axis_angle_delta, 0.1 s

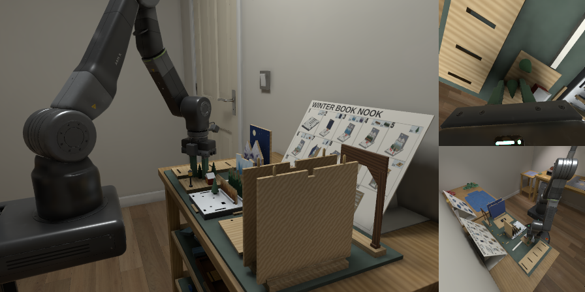R 440 156 36, 0 0 -100, 56 -83 0, 33. Base. Camera 143 -770 377, 36 90 -24, 92 -38 -3

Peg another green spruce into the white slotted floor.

position: 0.1 -0.1 0.0; gripper: 0.0
base: 0.0 0.0 0.0
